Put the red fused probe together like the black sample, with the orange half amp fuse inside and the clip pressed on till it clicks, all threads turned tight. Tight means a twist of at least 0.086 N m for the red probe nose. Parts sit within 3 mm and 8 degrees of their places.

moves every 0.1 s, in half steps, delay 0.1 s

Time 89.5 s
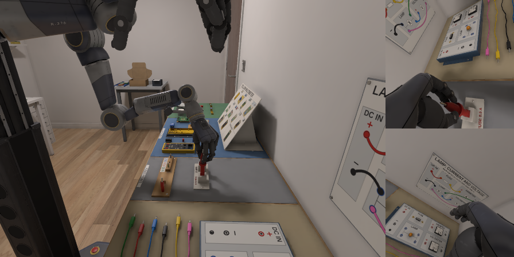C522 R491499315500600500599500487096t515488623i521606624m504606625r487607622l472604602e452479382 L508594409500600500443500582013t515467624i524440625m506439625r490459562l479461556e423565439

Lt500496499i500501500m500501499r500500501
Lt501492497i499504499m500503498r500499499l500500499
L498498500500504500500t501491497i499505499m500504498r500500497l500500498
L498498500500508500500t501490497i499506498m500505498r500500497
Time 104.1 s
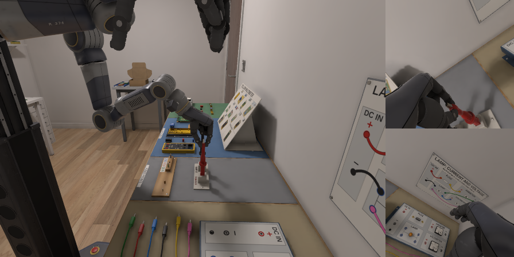C522 R491499315500600500599500487096t515488623i521606624m504606625r487607622l472604602e452480382 L509580409508600500400508495000t515463624i516444626m507455563r490457556l478458551e416567440

L496496501
L496492501
L496490501
hold
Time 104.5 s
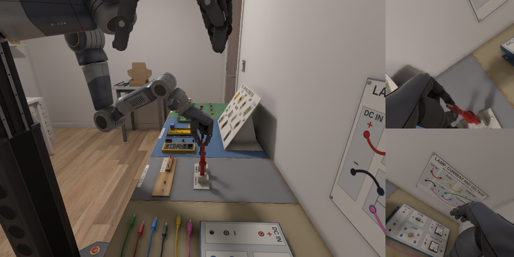C522 R492499315500600500599500487096t515488623i521606624m504606625r487607622l472604602e452480382 L509579409507600500400507496000t515464624i516444626m507455563r490457556l478458551e417567439

hold
hold
hold
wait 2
L498502500
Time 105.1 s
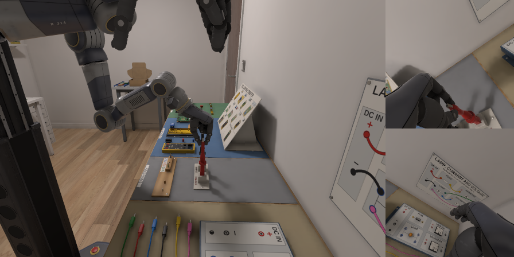C522 R491499315500600500599500487096t515488623i521606624m504606625r487607622l472604602e452479382 L509578409507600500400507496000t515464624i516445626m507455563r490457556l478458551e417567439

L498506500
L498506500
hold
hold
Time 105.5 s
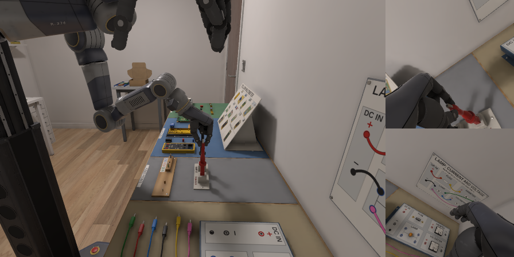C522 R491499315500600500599500487096t515488623i521606624m504606625r487607622l472604602e452479382 L509580409507600500400507496000t515464624i516444626m507455563r490457556l478458551e417567439

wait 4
L498502500
hold
hold
L498500502t501488496i502512496
Lt501496499i501504499
Lt500501500i500499500
Lt500502500i500498500
Lt500503500i499497500
Lt500504500i499496500
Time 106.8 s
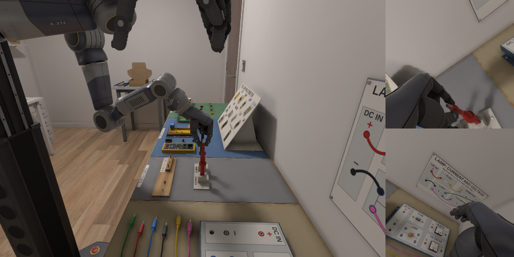C522 R491499315500600500599500487096t515488623i521606624m504606625r487607622l472604602e452479382 L509580410507600500400507496002t515466624i516443626m507455563r490457556l478458551e417567439

Lt500512500i499488499m500501505r500500503l500502504
Lt500511500i499486499m500501504r500501504l500501503
Li500490500m500500505r500502507l501502505
Lm500500503r500501504
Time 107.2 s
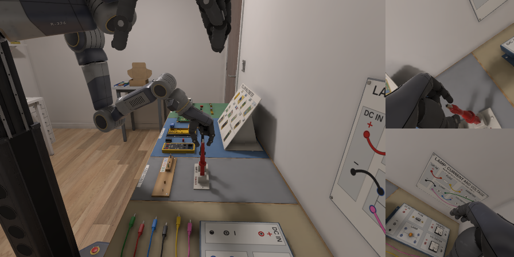C522 R491499315500600500599500487096t515488623i521606624m504606625r487607622l472604602e452479382 L509580410507600500400507496017t515476624i515432625m507456566r490458558l478460553e417567439

Li500499500m500500506r499499503l500500502
Lt500501500r500500502l500500502
L498496500m500501504r500500502l500501502
L498486500m500500502l501501503
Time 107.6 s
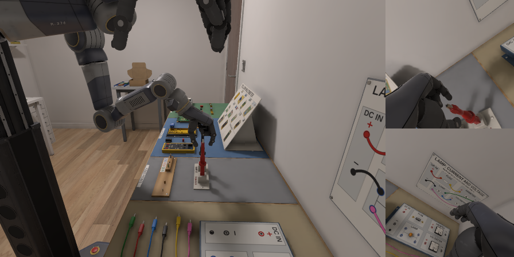C522 R491499315500600500599500487096t515488623i521606624m504606625r487607622l472604602e452479382 L509580410507600500400507496022t515479624i515427625m507456572r490458563l478460557e417567439

L496470499m500500501r500501501
L494450501r500501501
L484438500r500501501
L457438501
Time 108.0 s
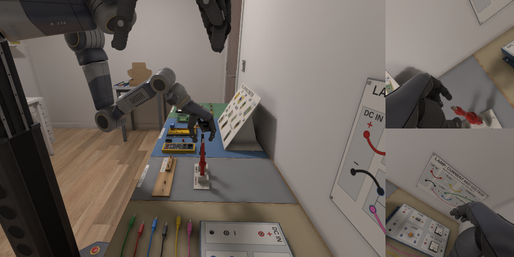C522 R491499315500600500599500487096t515488623i521606624m504606625r487607622l472604602e452479382 L508574410507600500400507495022t515479624i515427625m507456574r490459565l479461560e419566438

L430448503
L415464506
L417480506
L436490502
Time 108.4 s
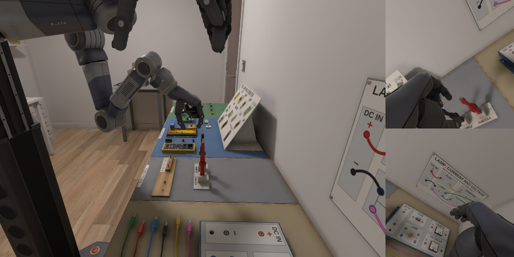C522 R491499315500600500599500487096t515488623i521606624m504606625r487607622l472604602e452479382 L496563410507600500400507495022t515479624i515427625m507456574r490460566l479461560e417567439

L461494502
L482498500
L494500501
hold
